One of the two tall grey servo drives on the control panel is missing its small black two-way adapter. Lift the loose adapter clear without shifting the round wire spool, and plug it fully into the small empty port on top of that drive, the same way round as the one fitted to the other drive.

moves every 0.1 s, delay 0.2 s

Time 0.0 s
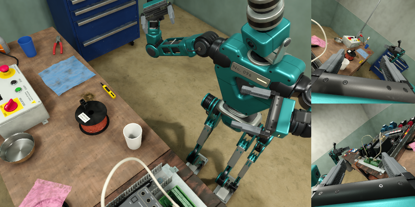C551 R508625441507507400408538496094e506695501 L562629352409507540534462586094e649688317

hold
R496502499
R489505497
R479512495503502501500
R470518494506504502500
R463525493510506503500
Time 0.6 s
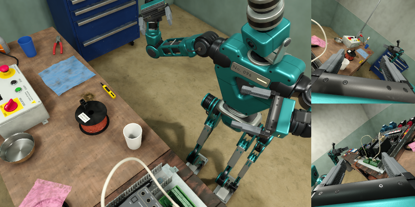C551 R505627440506508400407538497094e506696501 L562629352409507540534462586094e649688317

R460532493513508503468
R459536494515509503500
R459537494515509503500
R460537494515510503500
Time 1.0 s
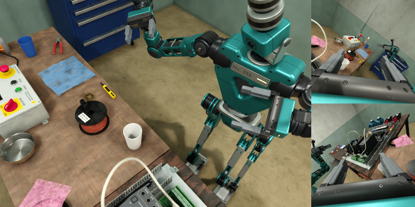C551 R488639437496524403406533512081e508697502 L562629352409507540534462586094e649688317

R460538494516510502500
R460538494516510501500
R460537494516510501500
R461537494515509501500
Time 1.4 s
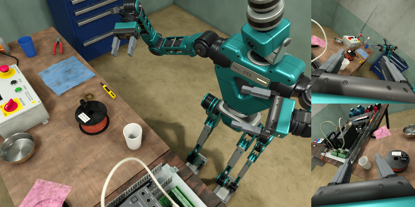C551 R470656434482546413409525532062e509695505 L562629352409507540534462586094e649688317

R461537494515509500500
R462537494516510499500
R462537494516510499500
R463537494515510499500
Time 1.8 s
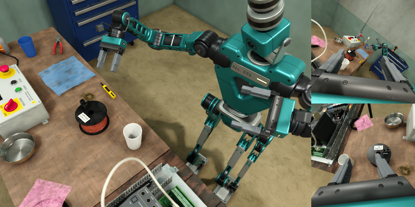C551 R451675432470567432415514551062e507686508 L562629352409507540534462586094e649688317

R464538493515510498500
R467537493513509497500
R470533494510507498500e487428491
R477527495506505499500e490437484
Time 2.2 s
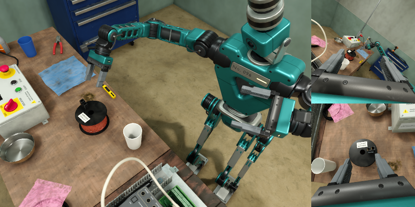C551 R435692429465582454423504564062e501666508 L562629352409507540534462586094e649688317

R486522493503503500500e492464483
R492513495
hold
hold
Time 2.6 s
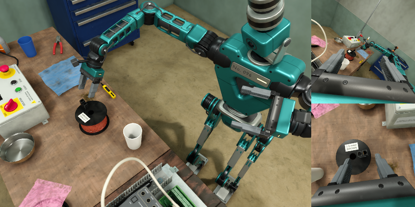C551 R428702427464585462426500568062e498648503 L562629352409507540534462586094e649688317

R500499499
hold
hold
R499503498
R498508496
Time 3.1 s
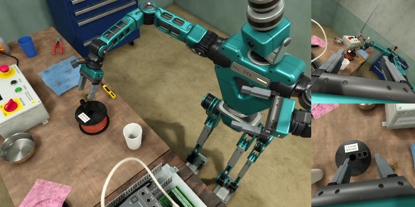C551 R428702427464585461427500568062e497647502 L562629352409507540534462586094e649688317

R496514494
R495520491
R494523491
R494523492
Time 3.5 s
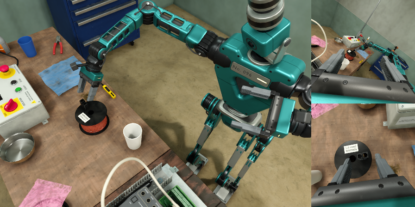C551 R427706425464585461427500568062e496645499 L562629352409507540534462586094e649688317

R495518494
R497513496
R498507498
R499503499
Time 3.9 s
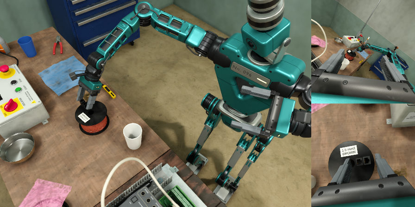C551 R424716421464585461427500568062e493643492 L562629352409507540534462586094e649688317

hold
R500500500500500500460
R500500501500500500460
R500500501500500500460
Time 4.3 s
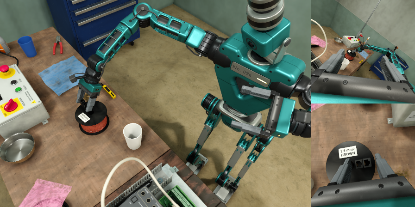C551 R424718421464585461427500568062e492643490 L562629352409507540534462586094e649688317

R500500500500500500460
R500500500500500500460
R500500500500500500462
hold
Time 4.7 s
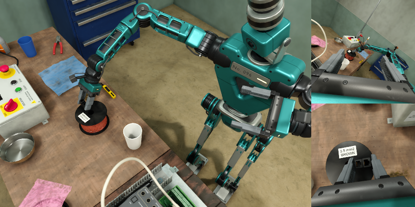C551 R424717421464585461426500568038e492644491 L562629352409507540534462586094e649688317

hold
R500493500
R501485500
R507479501498501501500
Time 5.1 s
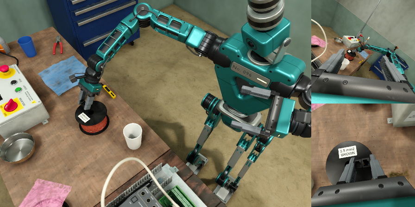C551 R424718421464585461426500568036e492644491 L562629352409507540534462586094e649688317

R515476501496503503500e511509526
R525479501493505504500e515531537
R533484498491506505500e518559539
R536487492490506507500e519578527
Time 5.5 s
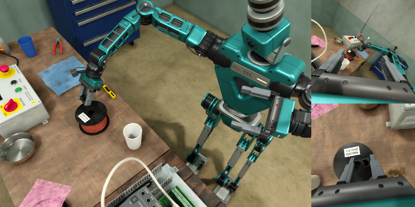C551 R427709421461583459428500569036e495644497 L562629352409507540535462586094e649688317

R537487488489507508500
R539486486489508507500
R541486483490508507500
R542486478492506506500
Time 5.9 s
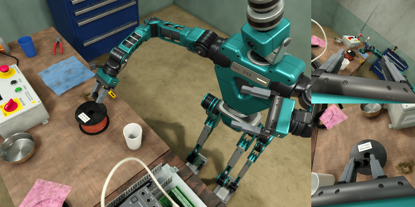C551 R442702418449571452435505576036e504674510 L562629352409507540535462586094e649688317

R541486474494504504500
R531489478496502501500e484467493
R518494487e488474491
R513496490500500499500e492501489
